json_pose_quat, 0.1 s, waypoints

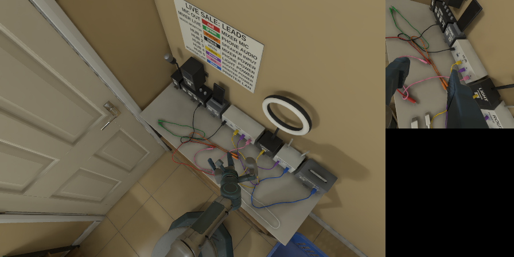R 539 -6 1030, 68 34 -65, 59 -78 21, 75. Base. Camera 296 -108 2046, 27 28 -92, 45 -88 -14
{"arm": {"position": [0.539, -0.006, 1.030], "rotation": [0.039, -0.845, -0.332, -0.417], "gripper": 0.075}, "base": [0.000, 0.000, 0.000]}

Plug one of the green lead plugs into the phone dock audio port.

{"arm": {"position": [0.527, 0.000, 1.030], "rotation": [0.106, -0.815, -0.390, -0.416]}}
